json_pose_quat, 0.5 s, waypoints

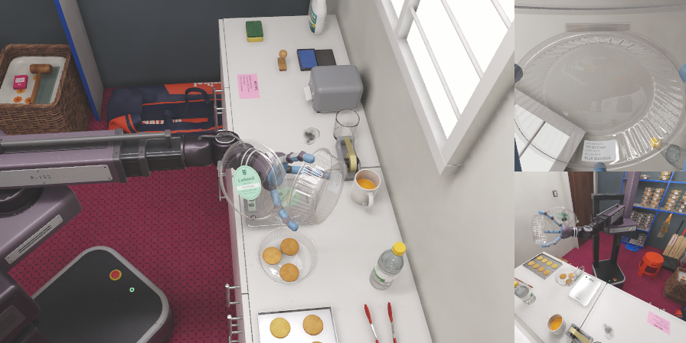R 449 -621 440, 7 -98 20, 2 -20 -98, 142, tips 0 -92 139, 80 46 139, -80 46 139. Camera -102 -875 1337, 46 34 -82, 63 -77 3
{"arm": {"position": [0.449, -0.621, 0.440], "rotation": [0.030, -0.022, 0.632, -0.774], "gripper": 0.142, "thumb": [0.000, -0.092, 0.139], "index": [0.080, 0.046, 0.139], "middle": [-0.080, 0.046, 0.139]}}

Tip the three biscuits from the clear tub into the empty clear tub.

{"arm": {"position": [0.449, -0.621, 0.498], "thumb": [-0.001, -0.082, 0.144], "index": [0.066, 0.039, 0.146], "middle": [-0.062, 0.035, 0.147]}}
